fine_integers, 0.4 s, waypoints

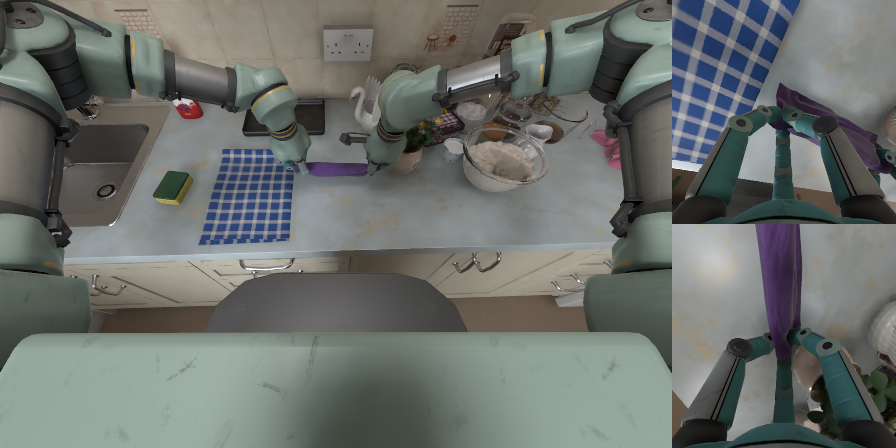R 553 -104 991, 25 6 -97, 84 -51 19, 1, tips 0 -9 148, 9 5 148, -5 3 148. L 554 94 991, 22 -8 -97, 84 -49 23, 2, tips 0 6 147, 8 -6 148, -9 -7 148. Base. Head 0 60. Camera 94 0 1485, 50 0 -87, 0 -100 0
55311,-10406,99133,26416,15153,3900,98,0,-869,14781,937,489,14756,-516,347,14824,55400,9442,99080,25533,14745,2215,182,0,559,14737,775,-616,14778,-894,-681,14791,0,0,0,-20,10459

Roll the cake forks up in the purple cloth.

56717,-10152,100372,26057,14972,4649,2452,0,1466,13343,-1722,-1045,12702,2314,-1269,12551,56725,9731,100319,25185,14467,3286,2213,0,-1688,13366,-1776,1041,12707,1753,995,12712,-11,3,2,-22,10459
